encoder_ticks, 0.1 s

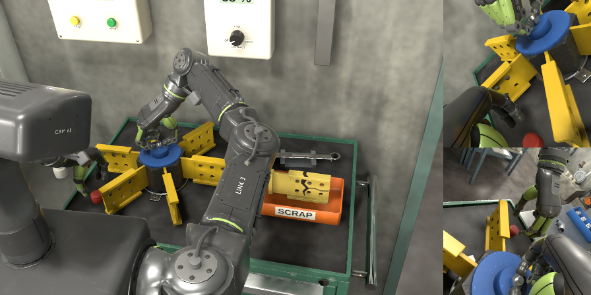R joints 88 9 -74 50 115 -92 -76, 530 6 1065, 0 0 -100, -49 87 0, 6, tips 18 32 107, 18 62 108, 7 44 74, -10 40 66, -21 39 60. L joints 97 54 -98 131 56 -70 70, 434 149 1017, 1 0 -100, -97 23 -1, 43, tips 15 -18 125, 24 -76 125, 6 -76 125, -10 -40 66, -21 -39 59. Torso joints 457. Base. Camera -324 -349 1762, 77 18 -62, 18 -98 -6
3053,2149,1200,2614,3360,998,1188,6,18,32,107,18,62,108,7,44,74,-10,40,66,-21,39,60,3147,2665,932,3535,2684,1252,2849,43,15,-18,125,24,-76,125,6,-76,125,-10,-40,66,-21,-39,59,457,0,0,2048

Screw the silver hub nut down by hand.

3052,2159,1200,2634,3353,1014,1208,3,18,34,104,19,57,105,7,44,74,-10,40,65,-21,39,59,3147,2664,932,3535,2684,1251,2849,43,15,-17,124,24,-76,125,7,-75,125,-10,-40,66,-21,-39,59,457,0,0,2048
